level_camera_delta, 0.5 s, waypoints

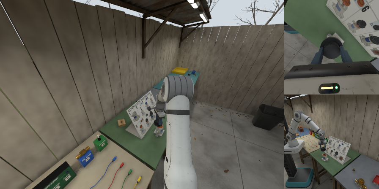R 138 620 613, 0 100 0, -28 0 96, 49. Base. Camera 795, 0 51 86, 100 0 0

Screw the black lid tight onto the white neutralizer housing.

R524529528500465499492
